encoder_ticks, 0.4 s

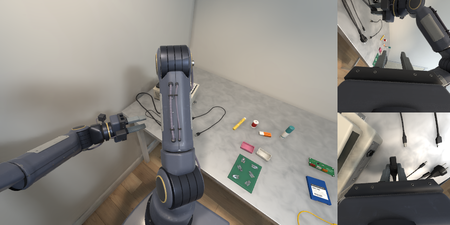R joints 35 31 -24 89 -20 46 92, 290 -613 60, -19 -16 -97, -75 66 4, 19. L joints -32 67 17 78 65 55 -33, 309 -338 230, -52 -84 -16, -7 -15 99, 40. Torso joints 510. Camera 15 -69 722, 35 -56 -75, -85 -53 0
2450,2402,1780,3066,1820,2568,3089,19,1688,2813,2247,2940,2785,2671,1668,40,510

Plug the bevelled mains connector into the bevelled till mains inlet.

2527,2390,1860,3069,1793,2525,2890,0,1688,2812,2247,2940,2785,2671,1668,40,510
